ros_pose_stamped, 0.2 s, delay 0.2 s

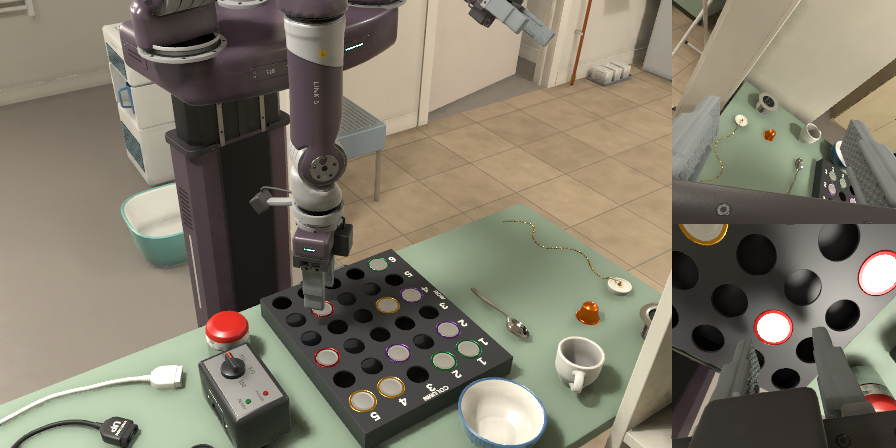R 352 -170 83, 1 0 -100, 59 -81 1, 44. L 310 329 351, 95 -10 -30, 5 -90 43, 94. Base. Camera 933 -637 722, -62 53 -57, 65 76 0
right_pose: {position: {x: 0.3521, y: -0.1699, z: 0.0831}, orientation: {x: 0.950, y: 0.312, z: 0.003, w: 0.003}}
right_gripper: {position: 0.0441}
left_pose: {position: {x: 0.3099, y: 0.3292, z: 0.3507}, orientation: {x: 0.794, y: 0.148, z: 0.566, w: 0.167}}
left_gripper: {position: 0.0940}
base: {forward: 0.0000, left: 0.0000, turn_left: 0.000}

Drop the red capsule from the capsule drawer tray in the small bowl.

right_pose: {position: {x: 0.3483, y: -0.1614, z: 0.0591}, orientation: {x: 0.951, y: 0.308, z: 0.000, w: -0.001}}
left_pose: {position: {x: 0.3097, y: 0.3289, z: 0.3509}, orientation: {x: 0.794, y: 0.147, z: 0.566, w: 0.167}}
base: {forward: 0.0002, left: 0.0001, turn_left: 0.000}
